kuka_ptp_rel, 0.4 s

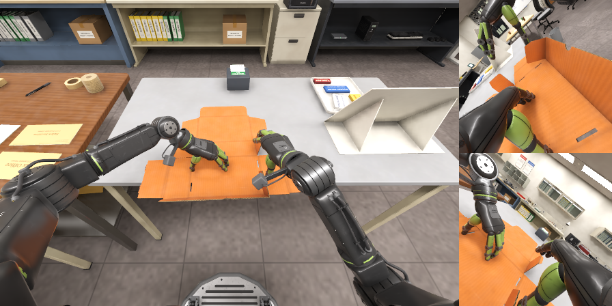R joints 14 21 -26 129 7 -72 21, 470 -102 902, 38 11 -92, 88 27 40, 96, tips 15 -11 123, 21 104 125, 4 106 125, -12 106 121, -28 104 102. L joints 60 32 -73 78 96 -58 -55, 500 73 795, 2 -3 -100, -4 100 -3, 96, tips 15 13 122, 21 -106 124, 4 -106 125, -13 -107 122, -27 -103 103. Torso joints 399. Base. Head 0 50. Camera 96 0 1364, 64 0 -77, 0 -100 0

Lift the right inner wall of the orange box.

R: PTP_REL {A1 -18.32, A2 11.01, A3 13.97, A4 5.17, A5 1.01, A6 20.08, A7 2.86}
L: PTP_REL {A1 0.05, A2 0.05, A3 0.02, A4 0.08, A5 0.02, A6 -0.05, A7 0.06}
L: GRIP(89.1)
